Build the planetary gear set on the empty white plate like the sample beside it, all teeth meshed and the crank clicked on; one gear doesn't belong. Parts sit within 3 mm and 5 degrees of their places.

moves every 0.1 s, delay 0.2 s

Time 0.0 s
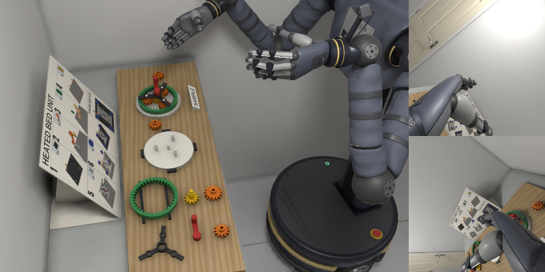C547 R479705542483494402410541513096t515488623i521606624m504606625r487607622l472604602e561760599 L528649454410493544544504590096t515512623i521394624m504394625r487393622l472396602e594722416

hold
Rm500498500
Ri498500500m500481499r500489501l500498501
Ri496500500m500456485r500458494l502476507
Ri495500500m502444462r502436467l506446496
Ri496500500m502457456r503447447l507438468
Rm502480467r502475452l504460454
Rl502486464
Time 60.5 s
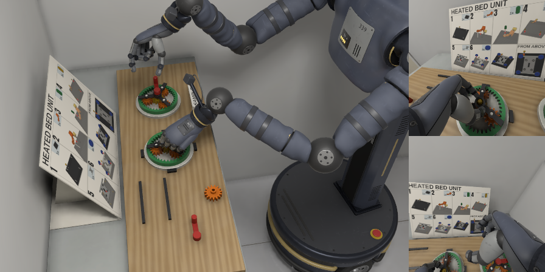C547 R455710507489589455403500523037t515510624i515582626m506544574r490540566l479539559e525725562 L469758483468588534573500569013t516473624i515435625m506455563r490458556l478458551e574735450

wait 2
Lt499489497r500499500
Lt500495499i501505499
L500500500t500501500i500499500r500501500
Lt500502500i500498500r500501500
L500497498t500503500i500497500
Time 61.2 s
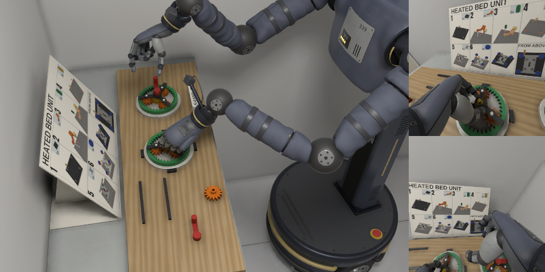C547 R455710507489589455403500523037t515510624i515582626m506544574r490540566l479539559e525725562 L469759483467588534573501569013t515473624i515435625m506455563r490457556l478458551e574736450

L502488492t500504500i500496500
L506479483t500501500i500498500m500500501
L511480469t500502500i500496500m500501505r500502502l500501501e509494476
L515488458t500502500i500497500m500502507r500501506l501502505e516496469
L517494452i500497500m500502507l500501504e521498468
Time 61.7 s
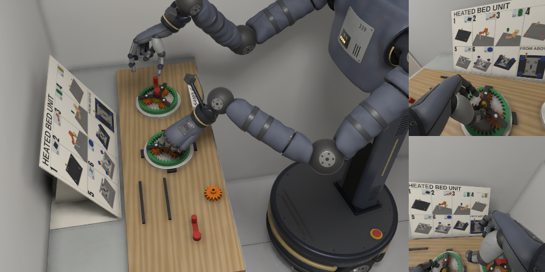C547 R454710507489589455403500523037t515510624i515582626m506544574r490540566l479539559e525725562 L470754479467588534573500569020t515477624i515431625m506455563r490458556l478458551e575735447

L517498452m500500506r500500504l501501506e523499470
L516499452500499500500i500499500m500499505r500500502e523498472
L517500452r500500502l501501504
L517502452r500500502l500500502
L517503451r500500502l500500502
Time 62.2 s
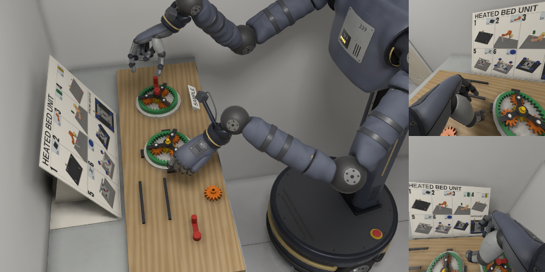C547 R455710507489589455403500523037t515510624i515582626m506544574r490540566l479539559e525725563 L479751455467588534572500569022t515479624i515427625m506457572r490459562l479461557e586733431

L517504451r500500502
L516504452
L516507453500499499500r500500501
L515508455e521492484
L513509464
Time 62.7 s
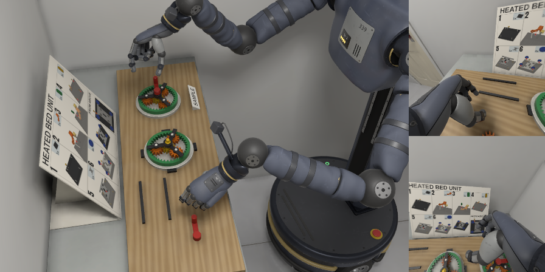C547 R455710507489589455403500523037t515510624i515582626m506544574r490540566l479539559e525725563 L488752428467588534572500569023t515479624i515427625m506456574r490459565l478461560e600731419

L509509475
L504506488
hold
hold
hold
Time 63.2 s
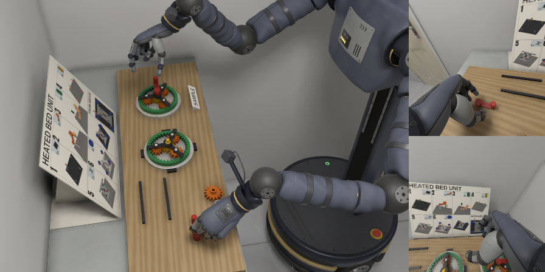C547 R455710507489589455403500523037t515510624i515582626m506544574r490540566l479539559e525725563 L494756412468588534571500570023t515479624i515427625m506456574r490459566l478461560e607729414

hold
hold
L494507495
L490514490
L492518492
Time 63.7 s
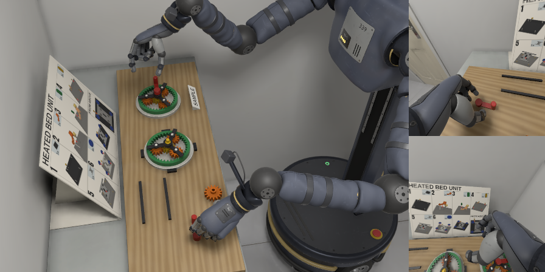C547 R455710507489589455403500523037t515510624i515582626m506544574r490540566l479539559e525725563 L494757412468588533571500570023t515479624i515427625m506456574r490459566l478461560e607729414

L497518497t500497500i500504500
L500515500t500496500i500505500
L501511500t500496500
L500506500t500496500i500505500
Lt500497500i500505500
